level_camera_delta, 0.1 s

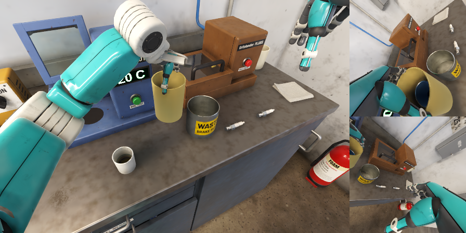R 163 104 223, 0 100 0, 32 0 95, 63, tips 10 -8 81, 14 69 82, 3 70 83, -8 70 80, -19 69 68. L -9 236 350, 5 100 2, -30 3 -95, 63, tips 10 12 79, 14 -72 81, 3 -72 82, -9 -70 80, -18 -65 69. Camera 1353, 0 71 70, 100 0 0

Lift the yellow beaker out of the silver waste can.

R500500500 L476531490500495499496t500482503i499511503m501508501r500504501l500500500
